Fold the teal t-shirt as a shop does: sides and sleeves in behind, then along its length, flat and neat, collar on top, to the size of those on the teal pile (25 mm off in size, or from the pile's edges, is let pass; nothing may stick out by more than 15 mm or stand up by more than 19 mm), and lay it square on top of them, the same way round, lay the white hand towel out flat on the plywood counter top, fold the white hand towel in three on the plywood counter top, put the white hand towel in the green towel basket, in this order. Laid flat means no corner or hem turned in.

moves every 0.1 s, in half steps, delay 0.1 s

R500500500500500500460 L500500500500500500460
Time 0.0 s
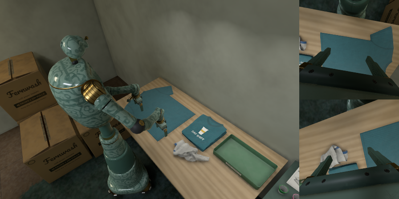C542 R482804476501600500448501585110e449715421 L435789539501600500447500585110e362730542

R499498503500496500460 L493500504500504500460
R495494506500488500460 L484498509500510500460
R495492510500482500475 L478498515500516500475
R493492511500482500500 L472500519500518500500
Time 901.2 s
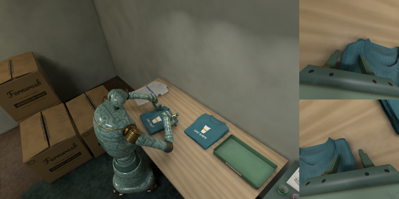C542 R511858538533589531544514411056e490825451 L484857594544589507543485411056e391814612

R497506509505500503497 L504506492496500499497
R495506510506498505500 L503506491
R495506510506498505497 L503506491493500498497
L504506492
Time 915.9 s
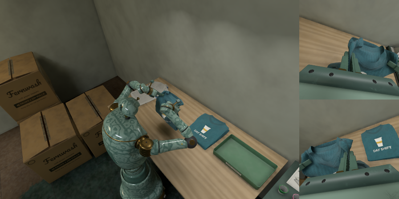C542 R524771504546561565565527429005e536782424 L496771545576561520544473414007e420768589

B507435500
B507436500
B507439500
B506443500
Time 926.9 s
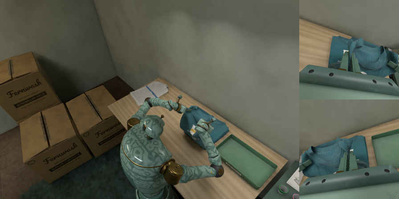C542 R575788471545561565566526430005e566806386 L545787511576560523547474416007e457785544

R499512498 L499512498
hold
hold
hold
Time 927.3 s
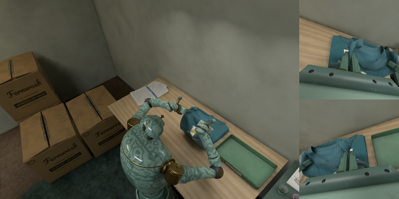C542 R575790470545561565566526430005e566807385 L545789510576560523547474416007e457786544

hold
hold
hold
hold
hold
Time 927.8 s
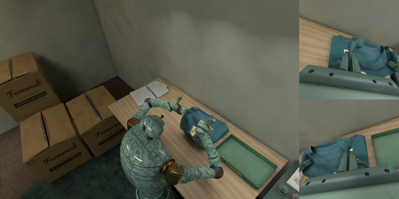C542 R575790470545561565566526430005e566807385 L545789510576560523547474416007e457786544

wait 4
R500500500 L498500501
R506504505 L504504505
R511508507501500502500 L511508509499500503500e505514496
R514510510499500503500 L514512510
R516512512 L516512512499500503500
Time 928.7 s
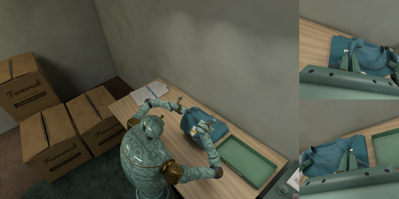C542 R577791472544562565566527430005e565808386 L547791512575562523547474416007e458788544

R517514514499500503500e491514511 L517514514499500503500
R519518515499500503500 L519516515497500503500
R524520518499500503500 L522520518
R526522517499500503500 L524522518499500503500
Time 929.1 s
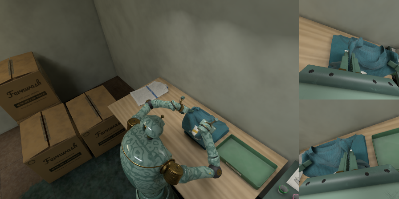C542 R581795475543563564566527430005e564810388 L552794515574564522548473416007e459791543

R524524518499500503500 L525524520497500503500
R527526519499500503500 L527526521497500503500
R530530522497500503500 L530530522497500503500
R530534524497500505500 L530534522497498503500
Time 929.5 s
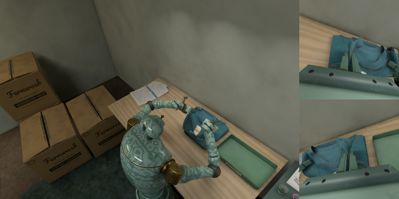C542 R587801480541566563565527429005e563812390 L558800520572566520548473417007e461794541

R533534525499502504500 L532536523497498503500
R535538525499502503500 L535538525497498503500
R535540525497502503500 L534540527497498503500
R532540523497502505500 L532540523497498503500
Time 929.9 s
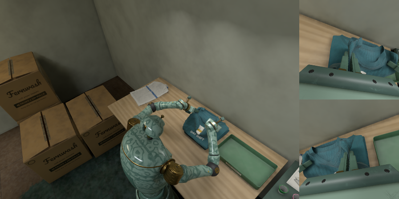C542 R595809485540568561563528428005e561812393 L566809526570569519550472418007e464797539

R530538522 L530538524497498503500
R528538523499502503500 L529538520499498503500
R527536521 L525534520499498503500
R524532518 L522532518
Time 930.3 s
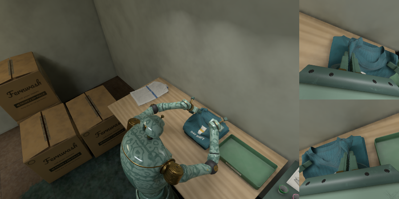C542 R602818491538571559561529426005e560812397 L573818531568571519552471419007e468799535

R522528516501502502500 L522530516500498500500
R519528515 L519530515
R517526514 L517528514500498500500
R514524512 L514524512
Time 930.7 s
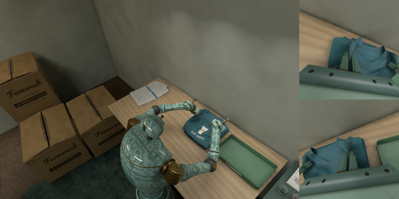C542 R607826495538571559560529426005e559811400 L578825535567572519553471420007e471801533

R514522510500502500500 L514522510500498500500
R513520509 L511520509
R511516507 L509516508
R506514506 L508514506498498501500
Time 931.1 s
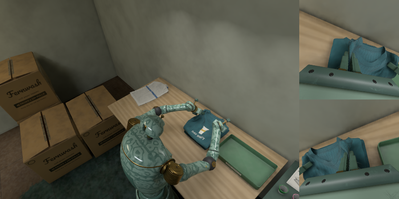C542 R611831497538571558560529425005e558811403 L581830537567572519554471421007e473802531

R503508503500500500500 L503508503
L500500500500500500500
hold
hold
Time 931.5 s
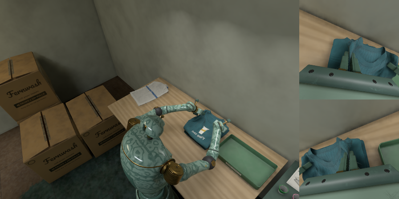C542 R612832498538572558559529425005e558811403 L582832538567572519554471421007e474802530

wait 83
R503506503 L505506503
R508514506498502501500 L509514508
R513518509 L512520511500498500500
R514520510 L514522510
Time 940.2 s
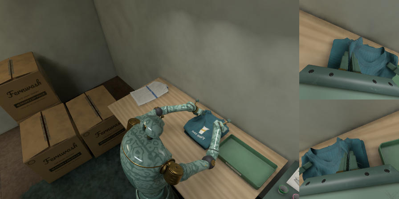C542 R613835499538572557559529424005e557810405 L583834539567572519554471421007e475803529

R514524510501502502500 L514524510
R514526510 L514526510499498503500
R512524511 L514526510
R511524509498502501500 L513524509
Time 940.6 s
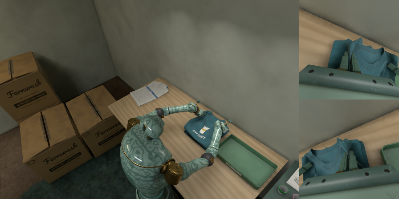C542 R616840501538573557558530424005e556807410 L587840541565573519556471422007e479803525

R511524509 L509524510
R509522508 L507522508500498500500
R506520506 L508520506
R508520504 L508518504
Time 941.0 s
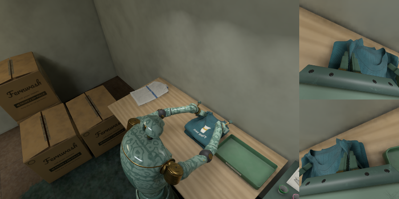C542 R619846503538573556557529423005e554805415 L589845543565573519556471423007e482803522

R506516505 L504516505
R503512503500502500500 L503514503500498500500
R501512502 L503512503
R503510501 L501508504
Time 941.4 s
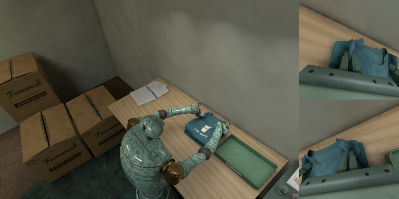C542 R620849504538573556556529423005e553803418 L590849544565573520557471423007e484804520

L501506502
R500502500
hold
hold
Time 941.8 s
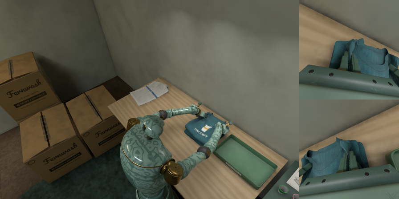C542 R620850504538573556556529423005e553802418 L591850545565573520557471423007e484804520

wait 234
R500494500501500497500 L499494498501500497500
R497488499 L499488498503500497500
R497486499503500495500 L498484501503498497500
R500482500505502494500 L498480501503498495500
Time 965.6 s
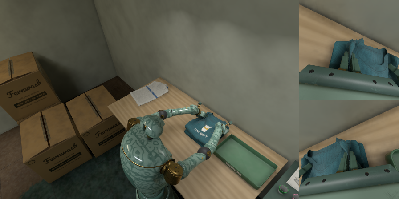C542 R620849504540572556557529423005e554804416 L591848544566572521556471423007e483804521

R500478500505502494500 L499478498505498494500
R497476499505500494500 L499476498505498494500
R497476499505500494500 L497476499504500492500
R497476499506502494500 L497476499504500492500
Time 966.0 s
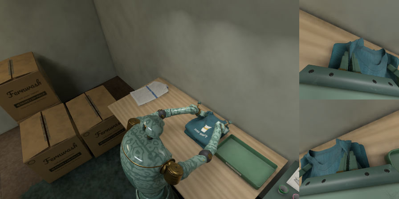C542 R620844504543569558557529423005e555807412 L590844544569569524556471422007e480805523

R497478499505502494500 L499476498505498494500
R499480498505500494500 L499478498505498494500
R499480498503500495500 L497482499
R497484499503500495500 L497486499503500497500
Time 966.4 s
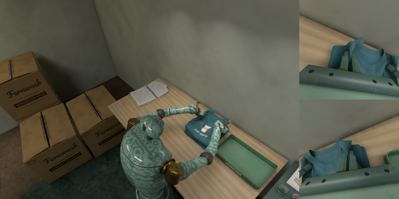C542 R620840504547565560558529424005e556809409 L590839544571565526555471422007e478805525

L500490500
hold
hold
hold
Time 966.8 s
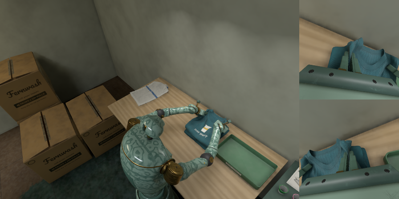C542 R619838504548564561558529424005e556809409 L590838544572564527555471422007e478805525

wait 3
R500504500499500503500 L497506499498500501500
R498512501497500505500 L497514499497500503500
R498518501497498505500 L498520501495500506500
R499522498495498506500 L498522501495502506500
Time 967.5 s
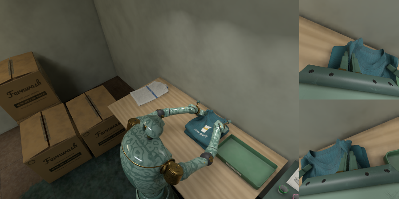C542 R619840504546566560558529424005e555808410 L590840544571565526555471422007e479805525

R497524499494500506500 L497524499495502506500
R498524501494500506500 L497524499494500508500
R498526501496498508500 L497524499494500508500
R499524498496498508500 L497522499495502506500
